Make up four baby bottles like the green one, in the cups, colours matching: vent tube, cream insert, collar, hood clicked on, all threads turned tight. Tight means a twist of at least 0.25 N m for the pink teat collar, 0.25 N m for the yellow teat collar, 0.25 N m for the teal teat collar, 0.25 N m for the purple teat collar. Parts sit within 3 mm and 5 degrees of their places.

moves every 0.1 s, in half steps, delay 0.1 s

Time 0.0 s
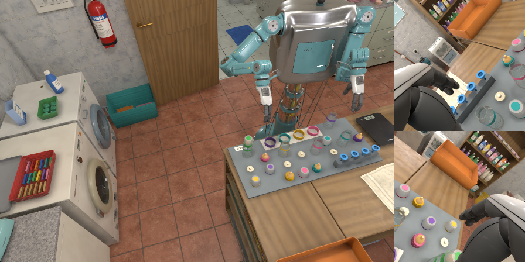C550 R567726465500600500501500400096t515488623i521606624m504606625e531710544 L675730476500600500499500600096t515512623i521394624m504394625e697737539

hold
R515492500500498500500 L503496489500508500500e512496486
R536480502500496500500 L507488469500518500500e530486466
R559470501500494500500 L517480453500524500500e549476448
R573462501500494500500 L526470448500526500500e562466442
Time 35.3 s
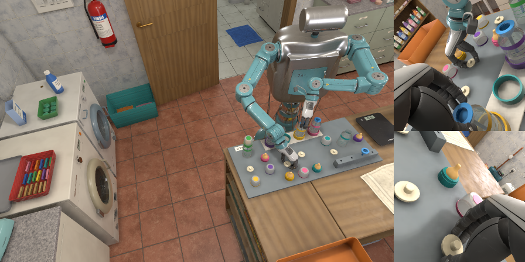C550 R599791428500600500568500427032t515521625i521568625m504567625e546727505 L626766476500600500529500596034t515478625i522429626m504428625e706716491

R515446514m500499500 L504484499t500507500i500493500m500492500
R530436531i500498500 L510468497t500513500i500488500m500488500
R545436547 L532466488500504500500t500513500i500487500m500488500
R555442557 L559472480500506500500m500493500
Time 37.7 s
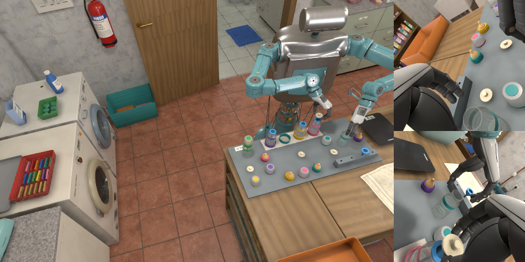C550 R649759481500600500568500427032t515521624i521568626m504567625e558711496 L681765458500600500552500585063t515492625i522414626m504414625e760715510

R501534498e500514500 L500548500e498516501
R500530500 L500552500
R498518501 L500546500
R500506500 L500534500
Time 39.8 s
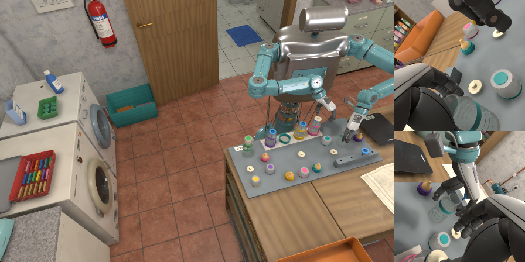C550 R654758475500600500568500427048t515515624i521578626m504578625e564711494 L681776458500600500552500585062t515492625i521414626m504415625e759720510

R505528494 Lm500505500
R500528500 Lt500496500i500504500m500505500
R498532501 Lt500496500i500504500m500505500
R496538501 Li500504500m500505500
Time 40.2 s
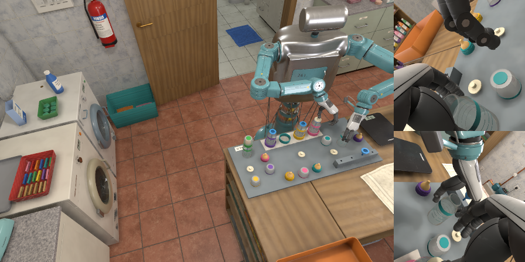C550 R655760475500600500568500427049t514514624i521578626m504578625e564712494 L681776458500600500552500585051t515487625i521419626m504421625e759720510

R496540501 Lt500496500i500505500m500505500
Lt500501500i500505500m500500499
R496536499 Li500506500m500499500
R494518500t502503502e490504503 Lt500497499i500503499m500502499
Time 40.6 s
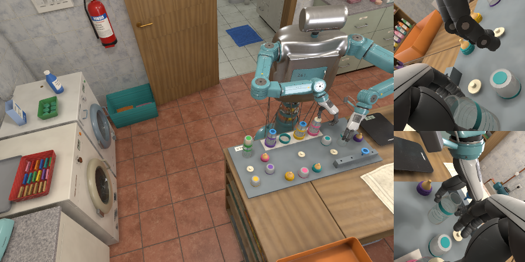C550 R655760475499600501568502427050t514514623i521578626m504578625e565712493 L681776458500600500552500585049t515487625i521424626m504423625e759720510

R494496502t503503502 L499498498t501488499i500506499m500505500
R494478500 L499482498t501481497i500509498m500507499
R491466498 L496460499t501480497i500511498m500506499
R474468495t499499500 L482438503t501480497i500513498m500508498
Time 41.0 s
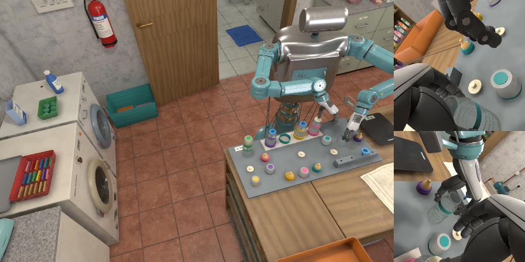C550 R654756475500600500568501427047t516516625i521578626m504578625e564709494 L681772458500600500552500585045t515484624i521425625m504424625e759719510

R451478490499498498500t499499499 L467424508
R426484484500496500500 L443422511e461458468
R409484481500496500500 L423428515e444458458
R401484482500496500500 L411438516e430464454
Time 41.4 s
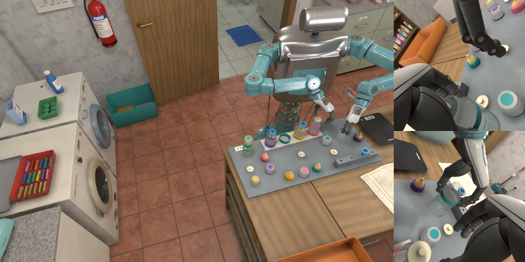C550 R642753472500600500570500428048t516516625i521578626m504578625e550707501 L672758459500600500552500585044t515484624i522426626m504425625e752710504

R398488480500494500500 L405448518e422470456
R398488478500494500500 L401454517e413472459
R398488478500494500500 L397458518e408474465
R398488478500492500500 L395464519e402476471
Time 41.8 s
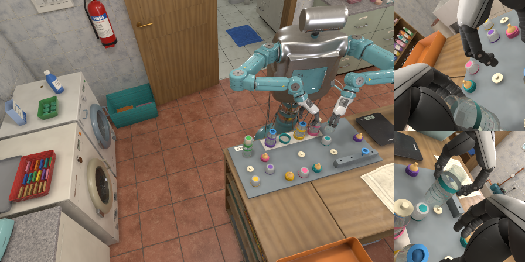C550 R620750467500600500572500431048t516516624i521578626m504578625e534707514 L651747463500600500552500585044t515484624i522426626m504425625e734704495

R398488478501492502500 L395470519e400474480
R398490478501492502500 L396478521e398478487
R398490478500492500500 L394488521e396486494
R398492478500494500500 L395506519e396498500
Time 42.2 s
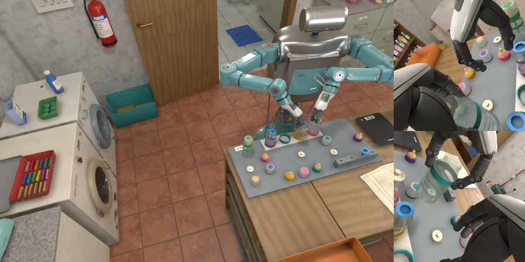C550 R598747463500600500576500435048t515515624i521578626m504578625e525708526 L628741467500600500552499585044t515484624i522426626m504425625e711700491

R398494480501496502500 L399526518498502501500e404510506
R407496482501496502500 L417556516e419528508
R420498482 L437578513e440542508
R440502487 L462586507e462546505
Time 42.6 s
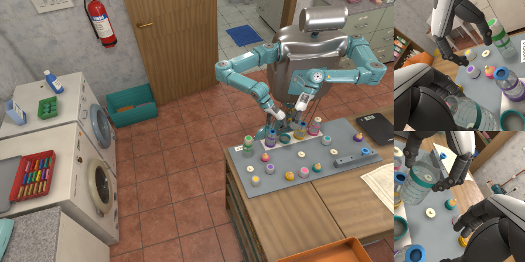C550 R577746458500600500578500438048t515515624i521578626m504578625e521708533 L608749471501600500553500585044t515484624i522426626m504425625e693705492

R460506491500498500500 L480582504e480544504
R480504496 L492566500
R493502498 L498546501e501536502
L500524500e502526501
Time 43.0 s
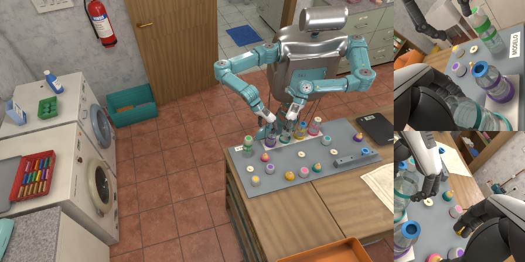C550 R570747456501600500579500439048t515515624i521578626m504578625e521708534 L604765471500600500553500585044t515484624i522426626m504425625e691713493

L502508499
hold
hold
L501510498
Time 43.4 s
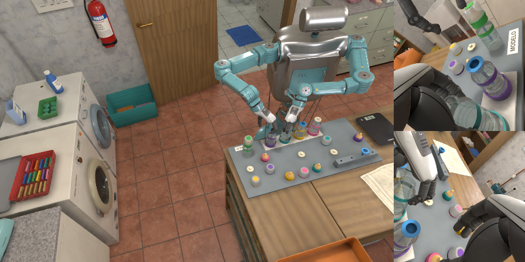C550 R570747456500600500579500439048t515515624i521578626m504578625e521708533 L604767471500600500553500585044t515484624i522426626m504425625e691715493

L501522496e501524502
L501528496e497534503
L500526500e499532504
L500524500
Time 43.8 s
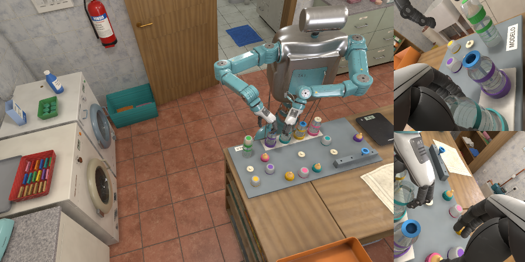C550 R570747456500600500579500439048t515515624i521578626m504578625e521708533 L604772471500600500553500585044t515484624i522426626m504425625e691720494

L500520500
L500514500
hold
hold
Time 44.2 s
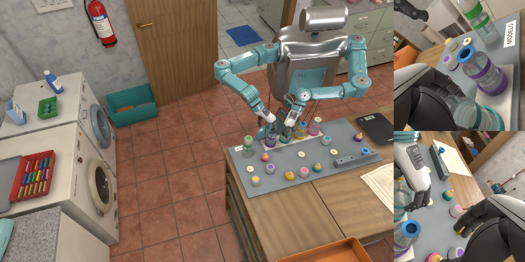C550 R570747456500600500579500439048t515515624i521578626m504578625e521708533 L604775471500600500553500585044t515484624i522426626m504425625e691722494

L500500500t501485497i499509498m501506498
R502500499 Lt500495500i499503500m500502500
R510500497500502500500 L500498500t500501500i500499500m500499500
R519504494500504500500 Lt500501500i500499500
R529512493500506500500 Lt500501500i500498500m500498500
R539520490500508500500 L500498500t500502500i500498500m500497500
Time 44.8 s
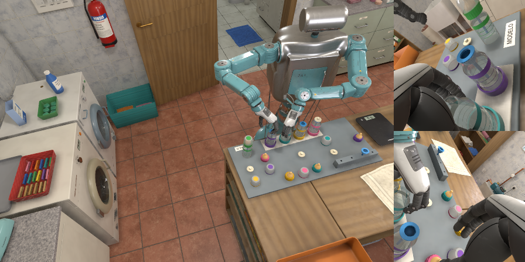C550 R573748455500600500577500437048t515515624i521578626m504578625e521709532 L604775471500600500553500585049t515487625i521424626m504423626e691722494

R548528486500510500500 L502482499t500505500i500493500m500494500
R554536484500514500500 L503460497t500507500i500491500m500492500
R558540485500520500500 L512440492t500504500
R558540485500524500500 L528430488t500495500i500504500m500504500
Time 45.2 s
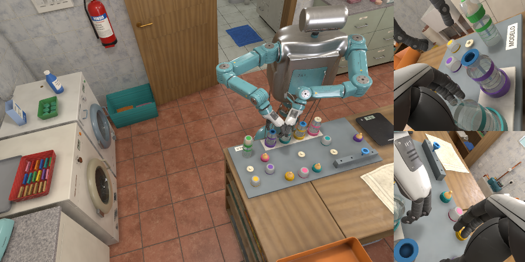C550 R585755452500600500570500429048t515515624i521578626m504578625e525710526 L605767470500600500553500585062t515493625i522415626m504415626e692718493

R556538485498526501500 L554438478t500495500i500504500m500505500
R552536486498526501500 L577456464t500495500m500505500e575472486
R550536487500526500500 L591480456t500496500i500503500m500503500
R548534486500526500500e527506465 L597498454t500496499i500503499m500502499
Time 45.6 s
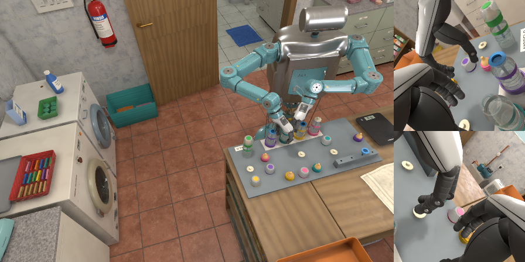C550 R596763449500600500555500417048t515515624i521578626m504578625e530713519 L620757463500600499553501585052t515487625i521420626m504421626e707713491

R548534486500526500500 L599510454t500499500i500502500m500501500
R550534487499526498500 L599512454t500498500i500503500m500502500
R552540486500526500500 L599514454t500499500i499500500m501500500
R556542485500524500500 L599514454t500499500e580504518
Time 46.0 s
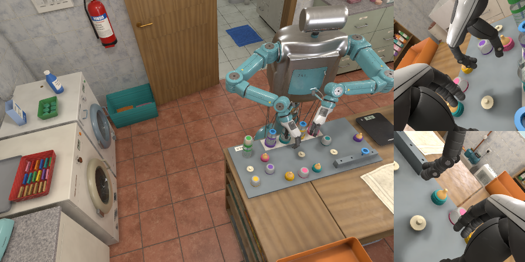C550 R607771447500600500538500408048t515515624i521578626m504578625e538716510 L642759454500600500553501585046t515484624i521423626m504423625e726716493

R556542483500520500500 L599514454i500499500m500499500e575500521
R550542485500518500500 L599512454
R543536489498514501500 L599514454
R535532492498508501500 L599516454
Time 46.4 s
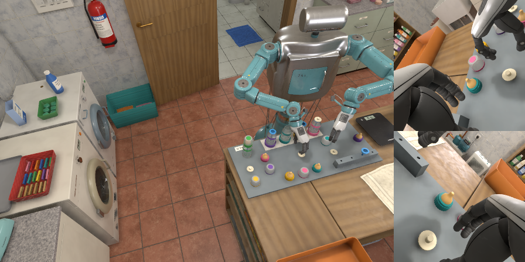C550 R618780444500600500525500403048t515515624i521578626m504578625e548722503 L663762444500600500553500585047t515484624i521422626m504422625e741716498

R525526493500504500500 L599514454
R515520495500504500500 L597514454
L589516457
L578518462e525500515
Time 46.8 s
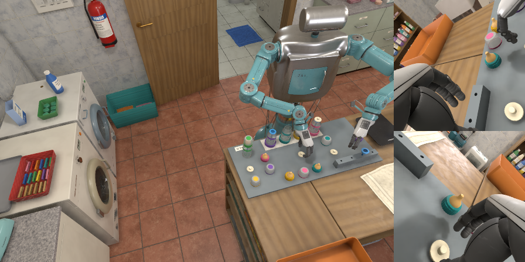C550 R622784443499600500523500403048t515515624i521578626m504578625e552725501 L682765435500600500553500585047t515484624i521422626m504422625e751718504

L558516472
R500500500 L540514482
L520508490
hold
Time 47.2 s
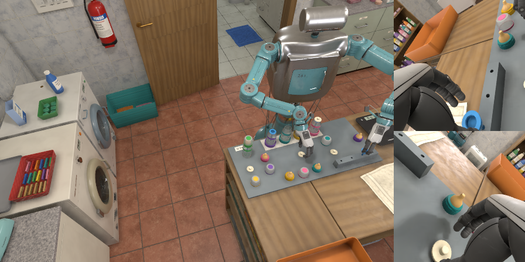C550 R622784443500600500523500403048t515515624i521578626m504578625e552725501 L694768430500600500553500585047t515484624i521422626m504422625e754719505

hold
hold
hold
R500518500
R498536501
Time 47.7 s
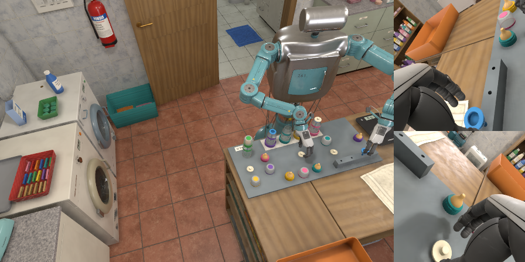C550 R622785443500600500523500403048t515515624i521578626m504578625e552726501 L694768430500600500553500585047t515484624i521422626m504422625e754719505

R498540501e502514501
R500534500t500503500i500496500m500497500e504510501
R500522500t500505500i500494500m500495500
R500510500i500494500m500495500
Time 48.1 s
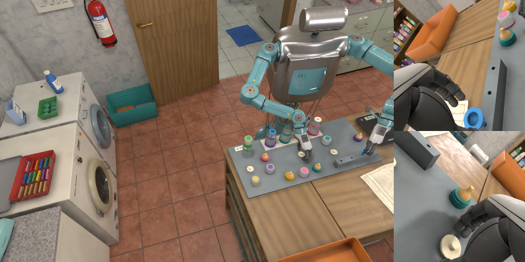C550 R622792443499600500523500403045t516517624i521577626m504577625e553728502 L694768430500600500553500585047t515484624i521422626m504422625e754719505

Rt500505500i500493500m500495500
Rt500504500m500495500 L500502500
Rt499504500i500492499m500495500
Rt499504500i500492499m500495500
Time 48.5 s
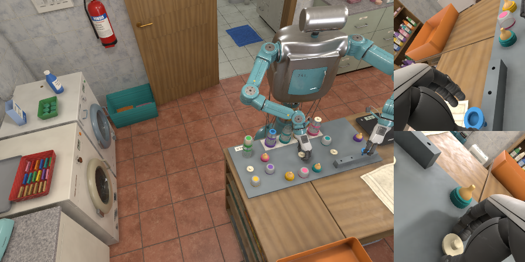C550 R622792442500600500523500403034t516522625i521572626m504570625e553728502 L694769430500600500553500585047t515484624i521422626m504422625e754719505

Rt499500500i500492499m500498500
R499500502t500502499i500497499m500500499
R499486502
R499464504
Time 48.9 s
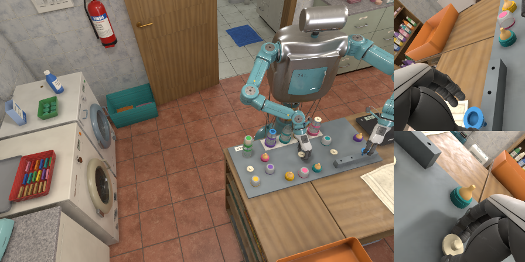C550 R621792443500600500523500403032t515521624i522569626m504568625e553728502 L694769430500600500553500585047t515484624i521422626m504422625e754719505

R502436508t501503500i499499500
R503418516
R506410534e484454501
R509412552e480454504
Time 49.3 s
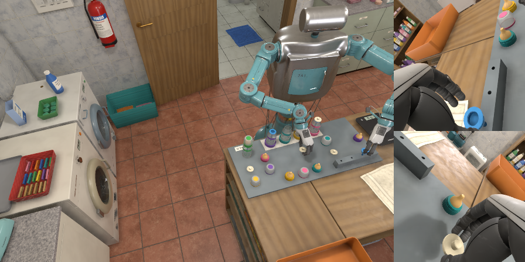C550 R622778445500600500523500403032t515522624i521570626m504569625e550721502 L694769430500600500553500585047t515484624i521422626m504422625e754719505

R512422569e483460505
R516432581e487468504
R515440585e492472502
R515450585e498474499
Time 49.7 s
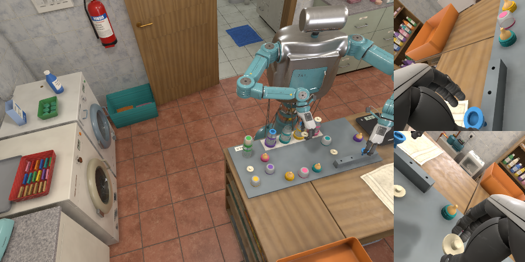C550 R624761461500600500523500403032t515522625i521570626m504569625e547713503 L694769430500600500553500585047t515484624i521422626m504422625e754719505

R513462573e501478498
R510478555
R508500533
R504518513
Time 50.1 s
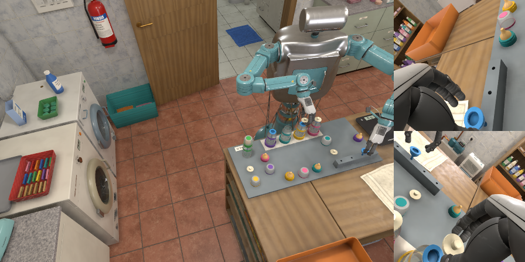C550 R627755475500600500523500403032t515522625i521570626m504569625e548711502 L694769430500600500553500585047t515484624i521422626m504422625e754719505

R501516504
hold
R500502500
hold
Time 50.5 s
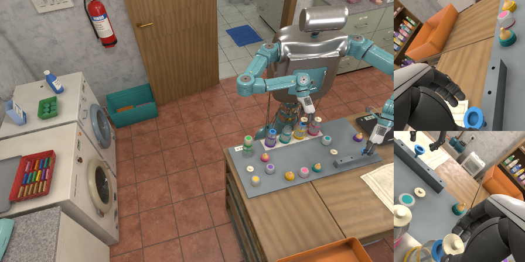C550 R627757476500600500523500403032t515522625i521570626m504569625e548712502 L694769430500600500553500585047t515484624i521422626m504422625e754719505

hold
hold
R502516499 L500514500
R501530498 L500528500
R501534498 L498534501
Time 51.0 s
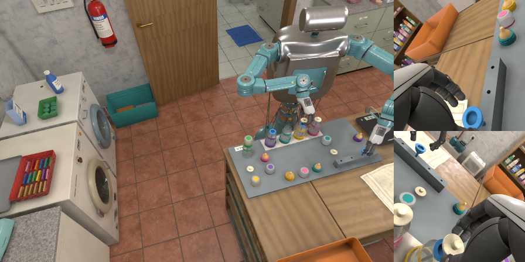C550 R627761475499600500523500403032t515522625i521570626m504569625e548714502 L694772430500600500553500585047t515484624i521422626m504422625e753720506

R500530500 L498526501
R500518500 L501516502
hold
hold
